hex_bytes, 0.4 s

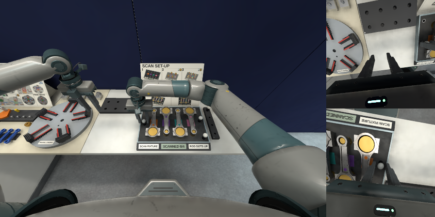R -118 560 370, 0 100 0, -100 0 0, 38. L -370 449 372, 0 100 0, 100 0 0, 46. Base. Head 0 50. Camera 602, 0 77 64, 100 0 0

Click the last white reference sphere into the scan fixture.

7645D260A800800800B3F800800800800800800A3B800800800800800
